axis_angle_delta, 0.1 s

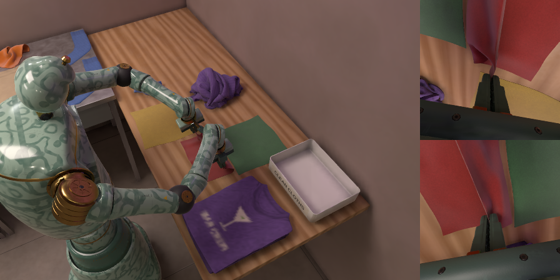R 581 -85 849, 15 0 -99, 99 1 15, 3. L 560 137 857, 23 21 -95, -97 3 -23, 3. Base. Camera 198 -813 1984, 27 58 -77, 89 -45 -3

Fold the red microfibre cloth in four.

right position: -0.9 -0.1 -0.2; rotation: -0.06 1.00 0.00 6.6; gripper: 0.5
left position: -1.5 0.1 -0.2; rotation: 0.08 0.97 0.21 4.8; gripper: 0.5
base: 0.0 0.0 0.0
